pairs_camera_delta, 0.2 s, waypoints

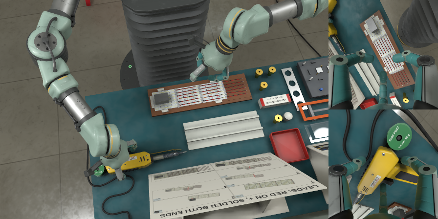R -147 168 932, 3 38 92, -22 -90 38, 91, tips 0 -53 147, 46 27 147, -47 27 147. L 121 -114 918, -32 42 85, -18 -91 38, 45, tips 0 31 133, 26 -15 132, -26 -15 133. Base. Camera 951, -2 -38 -92

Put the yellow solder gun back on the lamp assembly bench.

R: position x=-1 y=-20 z=-35 rotation rx=+0.1 ry=+0.0 rz=+0.0 grip=-2 thumb thumb_x=+0 thumb_y=+0 thumb_z=+0 index index_x=+0 index_y=+0 index_z=+0 middle middle_x=+2 middle_y=-1 middle_z=+0 | L: position x=+0 y=+0 z=+0 rotation rx=-0.1 ry=-0.1 rz=+0.0 grip=+1 thumb thumb_x=+0 thumb_y=+0 thumb_z=+0 index index_x=+0 index_y=+0 index_z=-1 middle middle_x=-1 middle_y=+0 middle_z=+0 | base forward=+0 left=+0 turn_left=+0.0
